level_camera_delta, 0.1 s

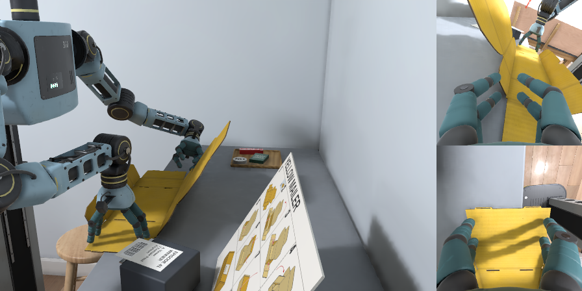R -240 476 831, 0 100 0, -99 0 11, 110, tips 19 -63 132, 19 63 132, -19 62 133, -19 -64 131. L -107 442 1275, -5 29 -96, -95 -30 -4, 26, tips 18 21 131, 19 -21 131, -19 -21 131, -19 21 131. Base. Camera 501, 0 28 96, 100 0 0

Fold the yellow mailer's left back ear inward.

R500497500500500500501t500499499i500502499m500503499r500498500 L500500500500500500501t500500500i500500500m500500500r500500500 B500500500
